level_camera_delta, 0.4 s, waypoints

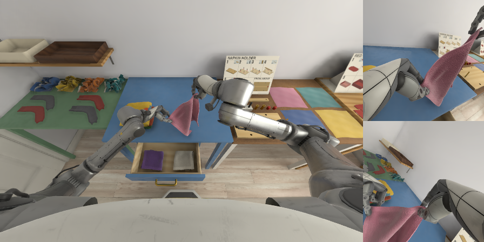R 65 394 439, -21 91 36, -48 -41 77, 0, tips 17 42 133, 18 58 134, 7 48 68, -11 47 60. L -63 555 409, 71 70 -11, -11 -4 -99, 0, tips 17 -42 134, 18 -59 135, 7 -48 67, -11 -47 60. Base. Head 0 54. Camera 1500, 0 81 58, 100 0 0

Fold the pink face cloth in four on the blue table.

R504508495502512500500t501513495i502486494m500499500r500500500 L472473501516494519500t501484494i503516493r500500500 B500500500
